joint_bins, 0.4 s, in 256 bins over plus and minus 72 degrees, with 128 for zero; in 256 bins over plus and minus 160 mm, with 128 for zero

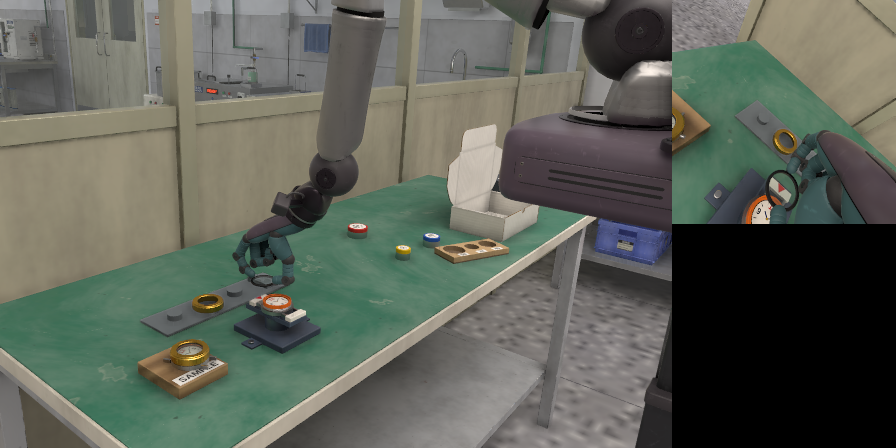R joints -17 69 -5 102 -4 -28 13, 544 129 890, -1 5 -100, 99 16 0, 23, tips 17 20 107, 17 73 108, 6 44 64, -10 42 58, -22 41 52. Torso joints 900. Base. Camera -116 792 1303, 58 -75 -31, -78 -62 4

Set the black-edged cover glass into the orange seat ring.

128 130 128 129 128 124 127 21 128 128 128 128 128 128 128 128 128 128 128 128 128 128 128 128 128 128 128
